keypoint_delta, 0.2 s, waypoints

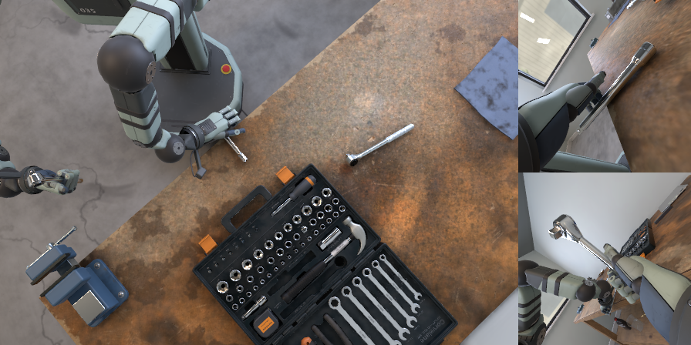R -408 812 112, 70 -32 64, 69 5 -72, 0, tips 54 81 66, 19 36 48, 4 36 44, -10 35 41. L -96 1008 230, 20 97 15, -74 25 -62, 0, tips 54 -81 67, 19 -68 88, 4 -71 93, -11 -66 89. Camera 984, 0 99 11, 100 0 0

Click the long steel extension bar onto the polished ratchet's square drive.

R500499500499501501499501501t500500501i500502498m500502500r500502499 L492505493498500501497500501t500500499i500500500m500500500r500500500
